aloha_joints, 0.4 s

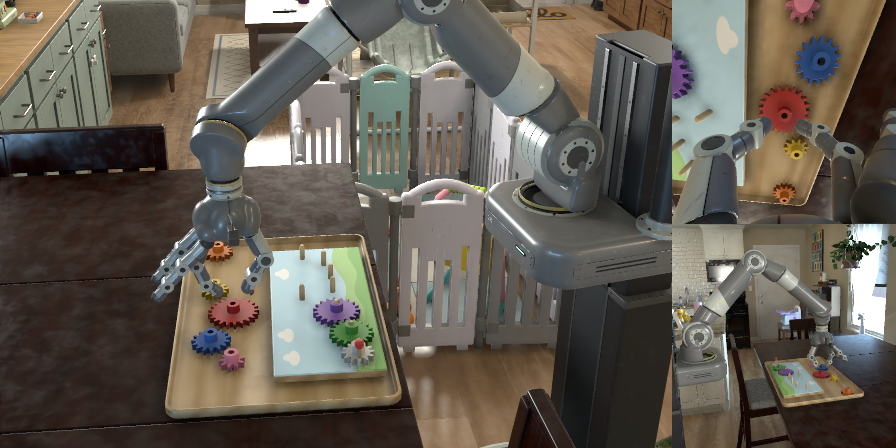R joints -1 35 -7 95 -9 58 -20, 665 -46 69, 0 0 -100, 100 -7 0, 30, tips 0 -28 176, 30 125 157, 0 25 178, -30 125 156. Torso joints 810. Base. Camera 815 1259 845, -22 -86 -45, -97 26 -1
[-0.016, 0.616, -0.129, 1.651, -0.164, 1.007, -0.352, 0.20, 0.000, -0.028, 0.176, 0.030, 0.125, 0.157, 0.000, 0.025, 0.178, -0.030, 0.125, 0.156, 0.810, 0.000, 0.000, 0.000]

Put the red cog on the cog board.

[-0.013, 0.645, -0.124, 1.656, -0.147, 0.964, -0.341, 0.20, 0.000, -0.028, 0.176, 0.030, 0.125, 0.157, 0.000, 0.025, 0.178, -0.030, 0.124, 0.156, 0.810, 0.000, 0.000, 0.000]
